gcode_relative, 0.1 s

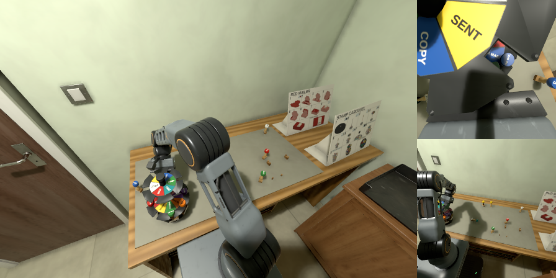R 400 187 128, -61 17 -77, 26 97 0, 24. Base. Camera 18 136 674, 70 -27 -66, -37 -93 0

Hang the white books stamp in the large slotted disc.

G91 G1 X0.0 Y0.0 Z0.0 A0.0 B0.0 C0.0 S38.2
